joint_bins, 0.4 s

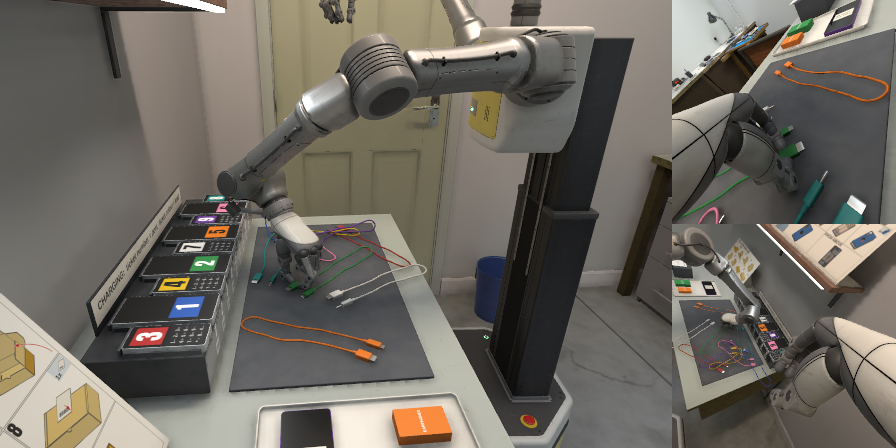R joints -25 136 63 114 142 -55 12, 478 -168 519, -12 12 -99, 72 69 0, 23, tips 15 31 134, 25 70 135, 6 71 135, -11 71 131. L joints 83 46 -119 65 -76 89 -10, 585 371 9, 0 10 -100, 76 -64 -6, 2, tips 17 -37 122, 19 -63 123, 7 -47 71, -11 -45 63. Torso joints 767. Base. Camera 516 1117 487, -1 -91 -41, -100 1 0

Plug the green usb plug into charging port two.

128 128 128 128 128 128 128 57 128 128 128 128 128 128 128 128 128 128 128 128 135 133 129 135 129 133 129 0 128 128 128 128 128 128 128 127 125 128 127 126 128 128 128 128
